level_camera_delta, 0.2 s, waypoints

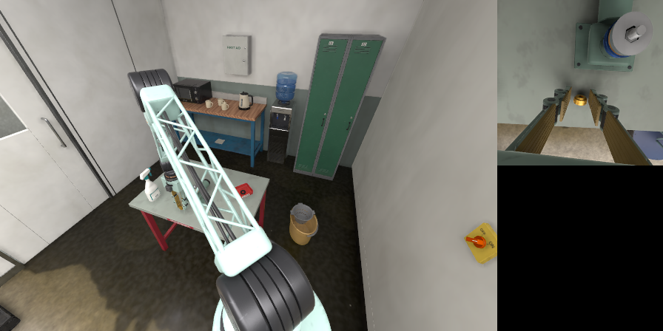R -434 950 794, -1 100 -3, 91 0 -42, 42. Camera 981, 0 62 79, 100 0 0

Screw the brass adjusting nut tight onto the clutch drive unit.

R500497498517499493500
